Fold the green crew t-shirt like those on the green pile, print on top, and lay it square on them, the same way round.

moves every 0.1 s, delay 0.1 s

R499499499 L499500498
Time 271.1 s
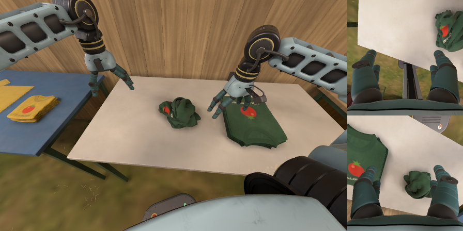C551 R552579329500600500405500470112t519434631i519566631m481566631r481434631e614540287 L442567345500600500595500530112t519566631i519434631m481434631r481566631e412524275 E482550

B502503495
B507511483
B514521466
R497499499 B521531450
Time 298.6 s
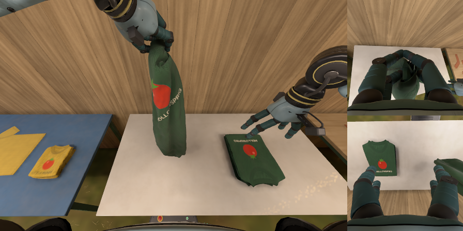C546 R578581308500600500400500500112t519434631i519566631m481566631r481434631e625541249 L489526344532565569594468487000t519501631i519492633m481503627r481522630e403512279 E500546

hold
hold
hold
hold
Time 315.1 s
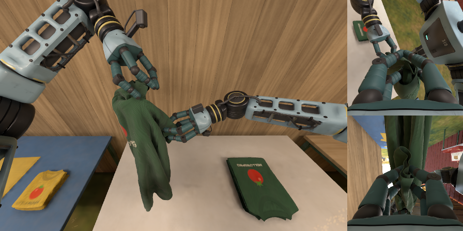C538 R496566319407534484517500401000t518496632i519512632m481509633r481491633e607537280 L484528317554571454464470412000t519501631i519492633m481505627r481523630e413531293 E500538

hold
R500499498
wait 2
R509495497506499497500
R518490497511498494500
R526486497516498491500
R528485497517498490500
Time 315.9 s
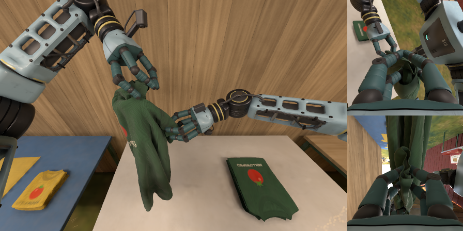C538 R499565318409538485518505402000t518497632i519511632m481508633r481492633e609536278 L484528317554571454464470412000t519501631i519492633m481505627r481523630e413531293 E500538

R526484497518498490500
R523482497517497490500
R518479498516495490500e503485487
R515477498516494490500e499483490
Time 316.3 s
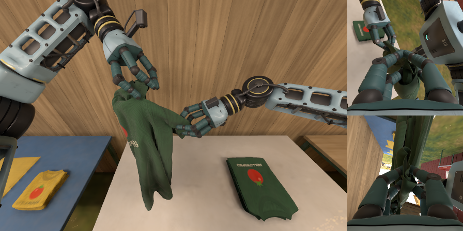C538 R508560318414550492522522405000t518497632i519511632m481508633r481492633e612531271 L484528317554571454464470412000t519501631i519492633m481505627r481523630e413531293 E500538

R512475498516494490500
R512475498517494490500
R512475498517494490500
R512475497516494490500
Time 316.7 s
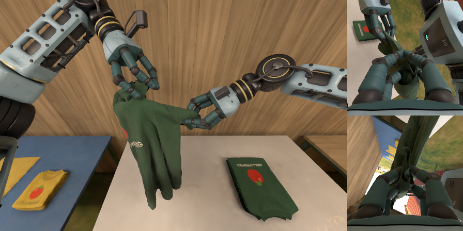C538 R513552318421561497531536412000t518498632i519511632m481508633r481492633e613526267 L484528317554571454464470412000t519501631i519492633m481505627r481523630e413531293 E500538

R512475497516494490500
R511475498516494490500
R508476498516493490500
R504476498515492490500
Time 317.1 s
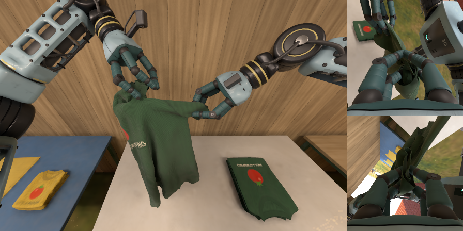C538 R517545318428569504542548423000t518498632i519511632m481508632r481492633e612522265 L484528317554571454464470412000t519501631i519492633m481505627r481523630e413531293 E500538

R502477498514491490500
R500477498514491489500
R500477498514491490500
R500477497515491490500e488483498
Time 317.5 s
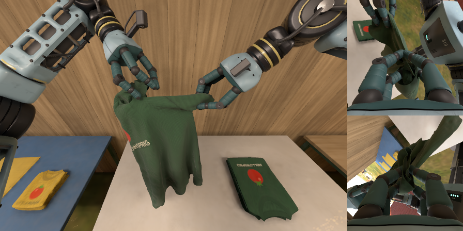C538 R519537318436576510555554436000t518498632i519511632m481508632r481492633e609518264 L484528317554571454464470412000t519501631i519492633m481505627r481523630e413531293 E500538

R501477497515491490500
R501478497514492490500
R501485497510494493500
hold
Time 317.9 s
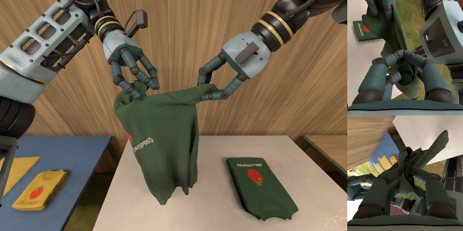C538 R519530318444581517567556452000t518498632i519511632m481508632r481492633e606512263 L484528317554571454464470412000t519501631i519492633m481505627r481523630e413531293 E500538

R500497499
hold
hold
hold
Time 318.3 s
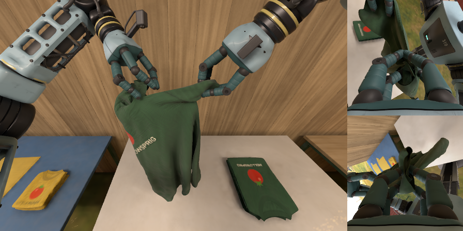C538 R520528318446582520570556456000t518498632i519511632m481508632r481492633e605511263 L484528317554571454464470412000t519501631i519492633m481505627r481523630e413531294 E500538

hold
hold
hold
hold
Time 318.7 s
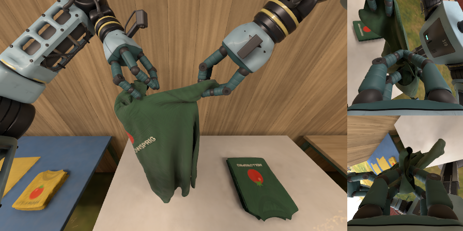C538 R519528318446582520570556456000t518498632i519511632m481508632r481492633e605511263 L484528317554571454464470412000t519501631i519492633m481505627r481523630e413531293 E500538

hold
hold
hold
hold
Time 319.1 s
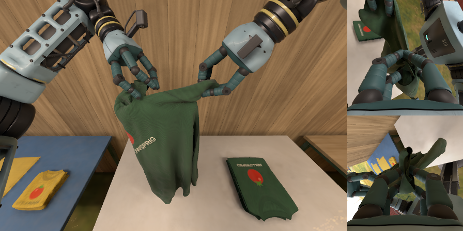C538 R520528318446582520570556456000t518498632i519511632m481508632r481492633e605511263 L484528317554571454464470412000t519501631i519492633m481505627r481523630e413531293 E500538

hold
hold
hold
hold
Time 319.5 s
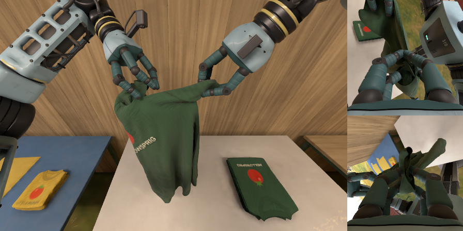C538 R520528318446582520570556456000t518498632i519511632m481508632r481492633e605511263 L484528317554571454464470412000t519501631i519492633m481505627r481523630e413531293 E500538

hold
hold
L499500498t500475482i500540467m500526477r500462479
Lt500498496i500516489m500502497r500482494
Lt500531502i500477500m500464506r500511501
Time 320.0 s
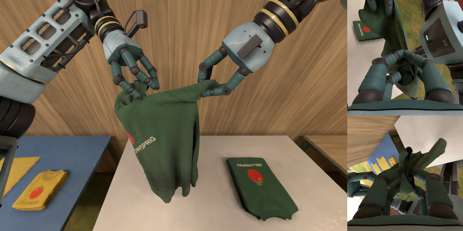C538 R520528318446582520570556456000t518498632i519511632m481508632r481492633e605511263 L484528317554571454464470412000t519501631i519492633m481505627r481523630e413531293 E500538

Lt500543501i500460499m500452505r500525501
Li500459500m500447500r500531500
Lt500523498m500468498r500521499
Lm500486498r500508499
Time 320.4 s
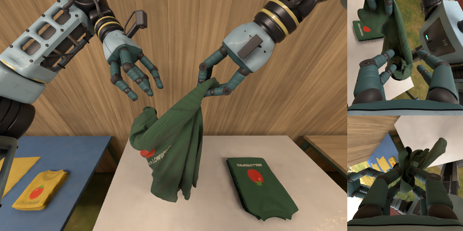C538 R520528318446582519570556456000t518498632i519511632m481508632r481492632e605511263 L484528317554571454464470412059t519539633i519464633m481464633r481540632e413531293 E500538

Lm500498500
hold
hold
hold
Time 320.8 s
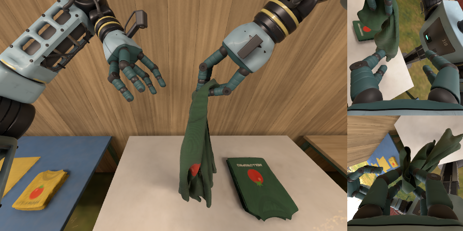C538 R520528318446582519570556456000t518498632i519511632m481508632r481492632e605511263 L484528317554571454464470412080t519548631i519452631m481451631r481549631e413531293 E500538

hold
hold
hold
hold
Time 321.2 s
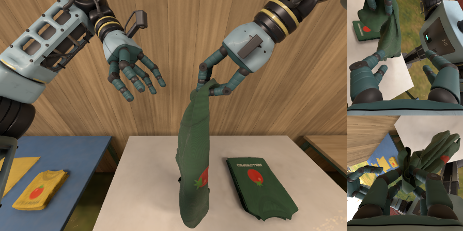C538 R520528318446582519570556456000t518498632i519511632m481508632r481492632e605511263 L484528317554571454464470412080t519548631i519452631m481451631r481549631e413531293 E500538

hold
hold
hold
hold
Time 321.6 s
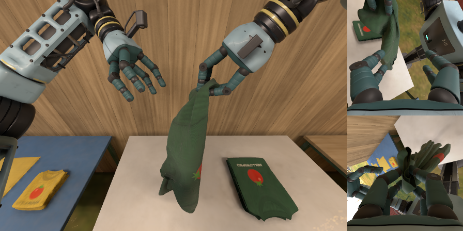C538 R520528318446582519570556456000t518498632i519511632m481508632r481492632e605511263 L484528317554571454464470412080t519548631i519452631m481452631r481549631e413531293 E500538

hold
L496496499500498500500
L488488502500493500500
L480480504500489500500
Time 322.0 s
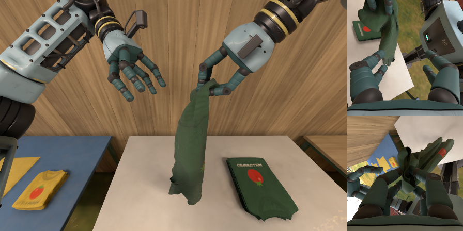C538 R520528318446582519570556456000t518498632i519511632m481508632r481492632e605511263 L484528317554571454464470411080t519548631i519452631m481452631r481549631e413531293 E500538

L475476506500487500500
L473476505500486500500
L473481504500485499500
L472486502500483498500
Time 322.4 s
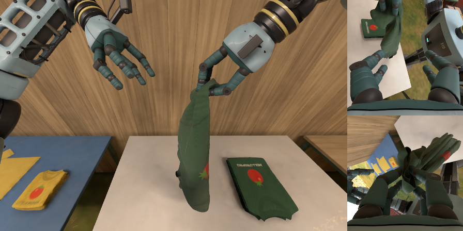C538 R520528318446582519570556456000t518498632i519511632m481508632r481492632e605511263 L477521320560571462477470408080t519548631i519452631m481452631r481549631e410529291 E500538

L472491501499482497500
L471494500499481497500
L470496499499480496500
L471496499499480496500e470507476
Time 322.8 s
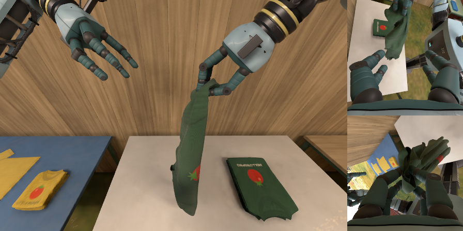C538 R520528318446582519570556456000t518498632i519511632m481508632r481492632e605511263 L468517321568569475495470405080t519548631i519452631m481452631r481549631e401529285 E500538

L471496499499480496500
L476496499499483497500
L485498498499489498500
hold
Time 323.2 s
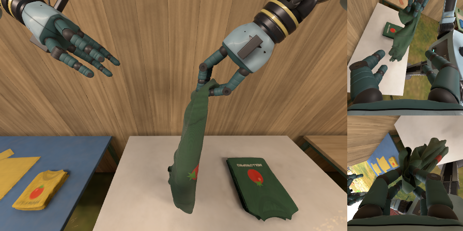C538 R520528318446582519570556456000t518498632i519511632m481508632r481492632e605511263 L458516322575565491516468406080t519548631i519452631m481452631r481549631e392532277 E500538

L500499499
R502500499
hold
hold
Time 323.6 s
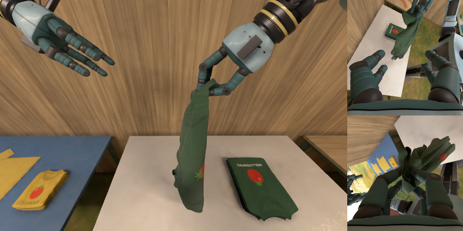C538 R520528319446582519570556456000t518498632i519511632m481508632r481492632e605511263 L457516322576564493519468407080t519548631i519452631m481452631r481549631e390533276 E500538

hold
L500499497
L501499497
hold
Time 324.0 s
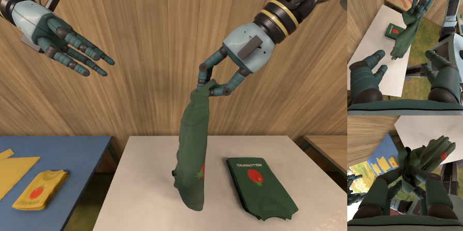C538 R520528318446582519570556456000t518498632i519511632m481508632r481492632e605512263 L457515322576564493519468407080t519548631i519452631m481452631r481549631e390532276 E500538

hold
hold
hold
hold
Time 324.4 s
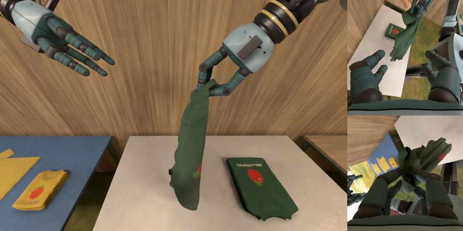C538 R520528318446582519570556456000t518498632i519511632m481508632r481492632e605512263 L457515322576564493519468407080t519548631i519452631m481452631r481549631e390532276 E500538

hold
hold
hold
hold
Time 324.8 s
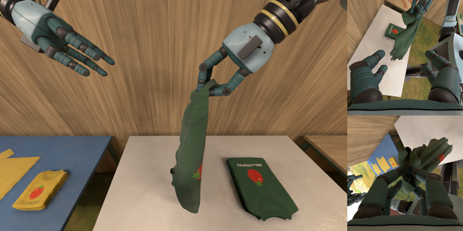C538 R520528318446582519570556456000t518498632i519511632m481508632r481492632e605512263 L457515322576564493519468407080t519548631i519452631m481452631r481549631e390532276 E500538

hold
hold
hold
hold
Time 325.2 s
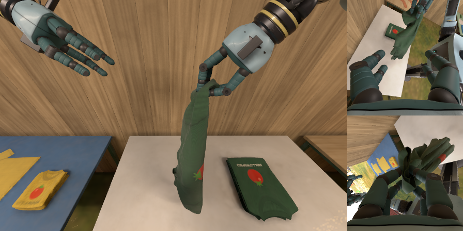C538 R520528318446582519570556456000t518498632i519511632m481508632r481492632e605512263 L457515322576564493519468407080t519548631i519452631m481452631r481549631e390532276 E500538

hold
hold
hold
hold
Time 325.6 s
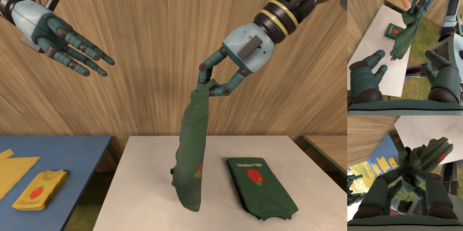C538 R520528318446582519570556456000t518498632i519511632m481508632r481492632e605512263 L457515322576564493519468407080t519548631i519452631m481452631r481549631e390532276 E500538

hold
hold
hold
hold
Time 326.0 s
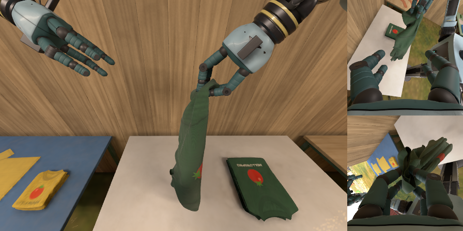C538 R520528318446582519570556456000t518498632i519511632m481508632r481492632e605512263 L457515322576564493519468407080t519548631i519452631m481452631r481549631e390532276 E500538

hold
hold
hold
hold
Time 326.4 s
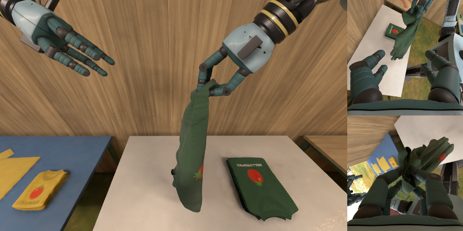C538 R520528318446582519570556456000t518498632i519511632m481508632r481492632e605512263 L457515322576564493519468407080t519548631i519452631m481452631r481549631e390532276 E500538

hold
hold
hold
hold
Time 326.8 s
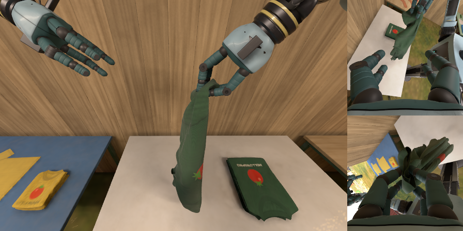C538 R520528318446582519570556456000t518498632i519511632m481508632r481492632e605512263 L457515322576564493519468407080t519548631i519452631m481452631r481549631e390532276 E500538

hold
hold
hold
hold
R502497499503496498500 L500510500501499499500t500495500i500505500m500505500r500494500
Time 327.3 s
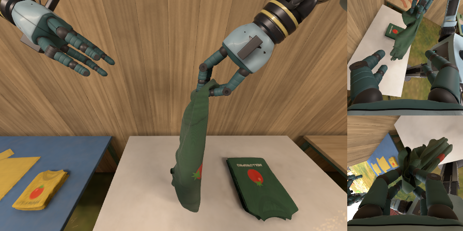C538 R520528318446582519570556456000t518498632i519511632m481508632r481492632e605512263 L457515322576564493519468407080t519548631i519452631m481452631r481549631e390532276 E500538

R504495499506493496500 L499521501503498499500t500491501i500514501m500513501r500487501
R504493499509490495500 L498529502504498498500t500496500i500505500m500505500r500495500
R504493499510490495500 L497531503504498498500t500489499i500517499m500517499r500483499
R504492499510490495500 L497531503504498497500t500502500i500497500m500498500r500502500
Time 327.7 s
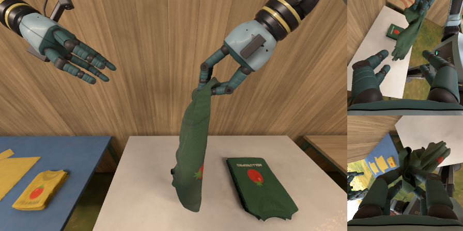C538 R521527319448583521574556464000t518498632i519511632m481508632r481492632e605511263 L457521323577564496520470407065t519541631i519460631m481459631r481541631e387536274 E500538

R505492500510490495500 L497532503504498497500t500503500m500496500r500504500
R506492500509489495500 L498532503504498498500
R505493499509489495500 L498532503504498498500
R505493499509489495500 L498531503504499498500
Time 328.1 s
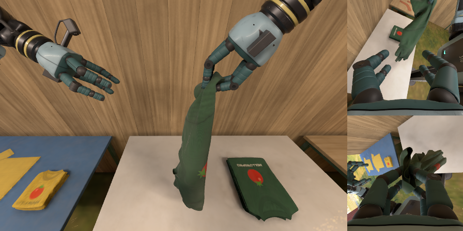C538 R522524319450583524581555480000t518498631i519511632m481508632r481492632e605511263 L456532325579561501522473406067t519542631i519459631m481459631r481541631e383542269 E500538

R505493499510490494500 L498531503504499498500
R505492500510490494500 L498531503504498498500
R505493500510490495500 L498532503504498498500
R506493500509489495500 L501532501503498497500e493508485
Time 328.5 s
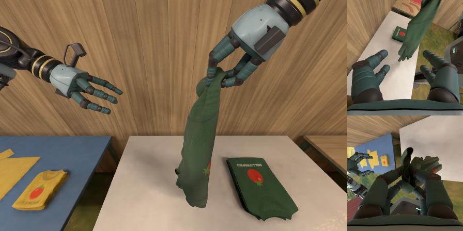C538 R523522320452584527586551496000t518498631i519511632m481508632r481492632e605511264 L455542326581559505523477405069t519543631i519458631m481457631r481543631e379547264 E500538

R506493499509489495500 L505531500
R506493499509489495500 L508530499501500498500
R505493499510490495500e500498497 L509530499500500498500
R506493500510490495500 L509531498
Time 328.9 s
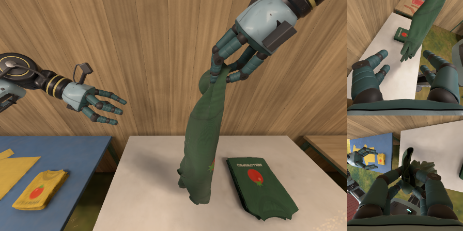C538 R525520320453583530588545512000t519498631i519511632m481508632r481492632e605511264 L456553327582556508523479405069t519543631i519457631m481457631r481543631e377550260 E500538

R505493499510490495500 L509531498500500498500
R505493499510489495500 L509531498
R505493499510489494500 L509531498501500498500
R505493500509489494500 L510531498500500498500
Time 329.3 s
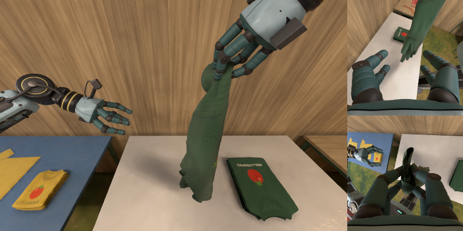C538 R527518321454582534588538527000t519498631i519511632m481508632r481492632e605511263 L459563327584554507523478405069t519543631i519457631m481457631r481543631e376552258 E500538

R505493500509490494500 L509531499500500498500
R505493500509490495500 L509530499500500498500
R505493499510489495500 L509530499501500498500
R506493499510489495500 L509531498501500498500
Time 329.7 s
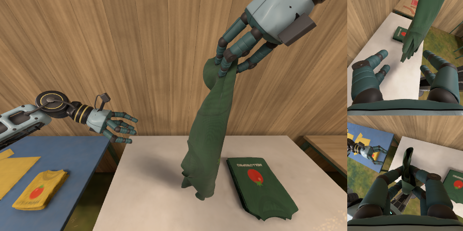C538 R528516321455581537586528542000t519498631i519511632m481508632r481492632e606511263 L462574327585552507522478405069t519543631i519457631m481457631r481543631e376555258 E500538

R506493499510489495500 L509531498501500498500
R506493499510490495500 L509531498500500498500
R505493499510490495500 L509531498500500498500
R505493499509490495500 L510531499
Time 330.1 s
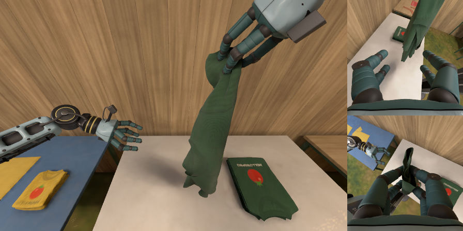C538 R530513322455579541581516557000t519498631i519511632m481508632r481492632e607513262 L465586327586550508521478405069t519543631i519457631m481457631r481543631e377558259 E500538

R505493500509489494500 L509531499500499498500
R505493500509489494500 L509530499e503507506
R505493500509490495500 L508529498501500498500e503506506
R503495499507493497500 L506520498501500499500
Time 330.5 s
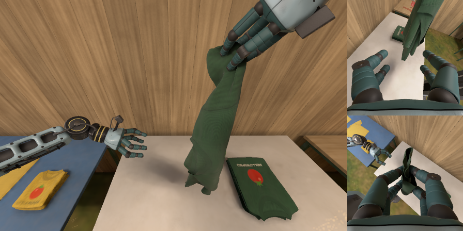C538 R531511322455578544575506566000t519498631i519511632m481508632r481492632e607513262 L468595327587548508521477405069t519543631i519457631m481457631r481543631e377561260 E500538

R502497498
hold
hold
hold
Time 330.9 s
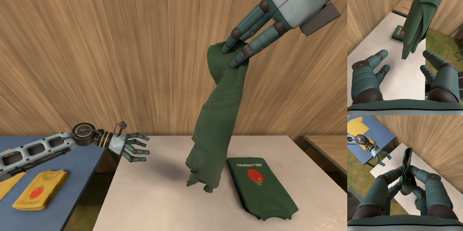C538 R532510322454576546571500571000t519498631i519511632m481508632r481492632e608514262 L469600327588547508521477405069t519543631i519457631m481457631r481543631e378562261 E500538

hold
hold
hold
L501499500
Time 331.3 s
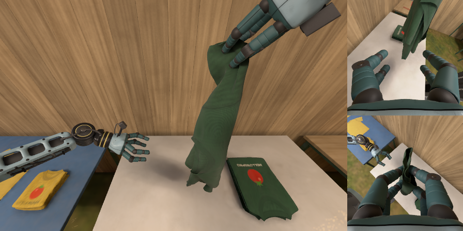C538 R532510322454576546571500571000t519498631i519511632m481508632r481492632e608514262 L469600327588547508521477405069t519543631i519457631m481457631r481543631e378561261 E500538

hold
hold
hold
L500500499
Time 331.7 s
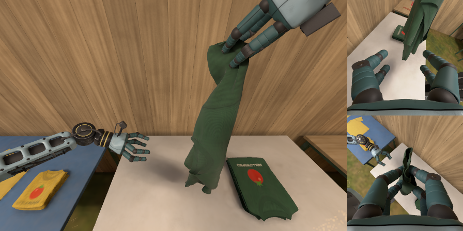C538 R532510322454576546571500571000t519498631i519511632m481508632r481492632e608514262 L469600327588547508521477405069t519543631i519457631m481457631r481543631e378562261 E500538

hold
hold
hold
hold
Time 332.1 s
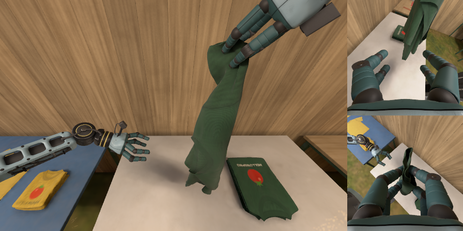C538 R532510322454576546571500571000t519498631i519511632m481508632r481492632e608514262 L469600328588547508521477405069t519543631i519457631m481457631r481543631e378562261 E500538

hold
E496509
E487527
E479542
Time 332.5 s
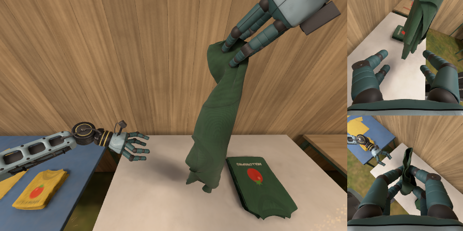C539 R532510323454576545570500571000t519498631i519511632m481508632r481492632e608514263 L469600328588547509522477405069t519543631i519457631m481457631r481543631e378561260 E500539

E479541
hold
hold
hold
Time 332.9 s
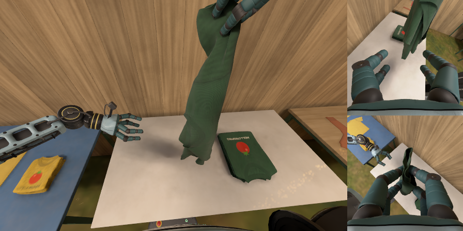C548 R525507327451576542565500576000t519498631i519511632m481508632r481492632e605511273 L462597327587547515529477407069t519543631i519457631m481457631r481543631e376559253 E495547

hold
hold
hold
hold
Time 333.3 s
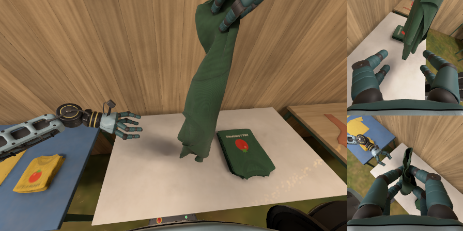C548 R524507327450576542564500576000t519498631i519511632m481508632r481492632e605511273 L461597327587547516529477407069t519543631i519457631m481457631r481543631e376558253 E495548

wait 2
R501499499502494498500 L502502498
R501499499503489497500 L503505498499501500500
R501499499504485496500e499501503 L504507498
R501499499504484496500 L503508498498501500500
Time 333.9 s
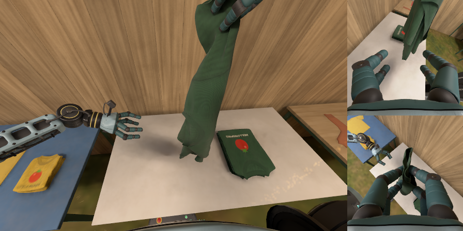C548 R524507327449577539559497581000t519498631i519511632m481508632r481492632e605511274 L462598327587547515529477407069t519543631i519457631m481457631r481543631e376559253 E495548

R501499499505484496500 L503509497
R501499498505484496500 L503509497
R501500498505484496500 L503509497499501499500
R501499499505484496500 L503508497
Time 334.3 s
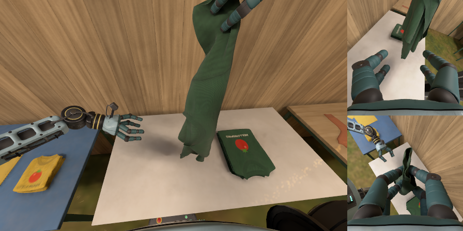C548 R524507327446577534545491589000t519498631i519511632m481508632r481492632e604512275 L462601326587547514528476407069t519543631i519457631m481457631r481543631e376560254 E495548

R501500499504484496500 L503508497498501500500
R500499499504484496500 L504508498
R500499499504484496500 L504508498498501500500
R500499499505484496500 L504508497
